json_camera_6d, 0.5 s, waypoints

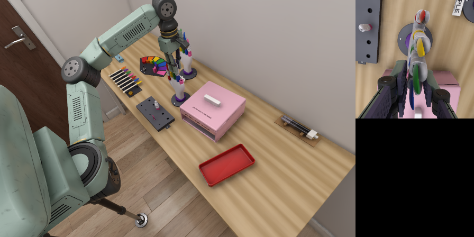R -7 -222 800, 15 60 79, 67 -65 36, 20. Base. Camera 1495, -15 -60 -79
{"arm": {"position": [-0.007, -0.222, 0.800], "rotation": [-0.726, -0.474, 0.498, 0.670, -0.649, 0.360], "gripper": 0.020}, "base": [0.000, 0.000, 0.000]}

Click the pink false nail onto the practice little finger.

{"arm": {"position": [-0.010, -0.230, 0.790], "rotation": [-0.737, -0.466, 0.489, 0.660, -0.654, 0.370], "gripper": 0.026}, "base": [0.000, 0.000, 0.000]}
